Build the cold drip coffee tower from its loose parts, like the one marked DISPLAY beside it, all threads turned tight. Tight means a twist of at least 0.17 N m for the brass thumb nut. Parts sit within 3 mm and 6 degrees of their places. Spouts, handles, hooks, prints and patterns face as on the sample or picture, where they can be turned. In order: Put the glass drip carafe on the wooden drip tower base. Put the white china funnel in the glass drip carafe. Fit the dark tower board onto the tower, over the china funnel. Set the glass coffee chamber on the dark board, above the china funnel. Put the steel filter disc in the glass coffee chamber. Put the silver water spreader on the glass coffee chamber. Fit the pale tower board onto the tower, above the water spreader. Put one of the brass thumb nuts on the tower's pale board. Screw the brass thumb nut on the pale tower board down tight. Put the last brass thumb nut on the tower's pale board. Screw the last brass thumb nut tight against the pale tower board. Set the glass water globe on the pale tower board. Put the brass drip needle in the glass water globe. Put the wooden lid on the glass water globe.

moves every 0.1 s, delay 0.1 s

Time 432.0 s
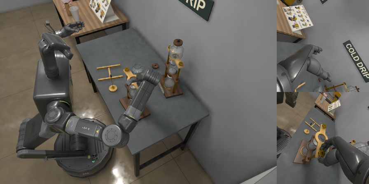C553 R504705411499600500474500597023t515528624i524566625m506566625r490540565l478539559e476687330 L395694542599488492491493401096t515512623i521394624m504394625r487393622l472396602e347774499

R500499500499530499500t501511497m500495498r500500497
R500499500500543500500t501512497i500494499m500495499r500500497l501501498
R500499500500552500500t501511497l501500498e483482479
R500499500500556500500r500500497l500500498
R500499500500557499500i499495499r500500497l500500498
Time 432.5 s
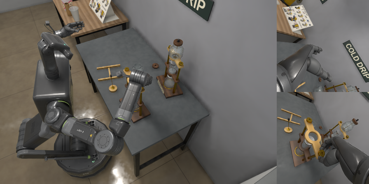C553 R504705411500600499539501592021t515529624i524565625m507565625r490540561l479540555e471682321 L395694542599488492491493401096t515512623i521394624m504394625r487393622l472396602e347774498

R500499500500557500500l500500498
R500499500500557500500r500501497l500501498e497468520
R501499500500558500500
R501499500500560499500e501466541
R501499500500561499500r499501499l500501499
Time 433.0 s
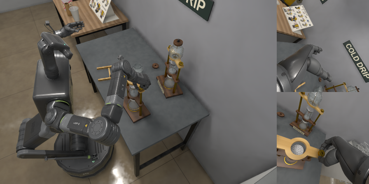C553 R504705411499600499598501519021t515529624i524565625m507565625r491541557l479541552e468668327 L395694542599488492492493401096t515512623i521394624m504394625r487393622l472396602e347774498

R501499500500560500500e498469553
R501500500500560500500e487460558
R501499499500560500500r500502499e479459561
R501498499500554500500e480470556
R501499499500545500500t501511498i499496499
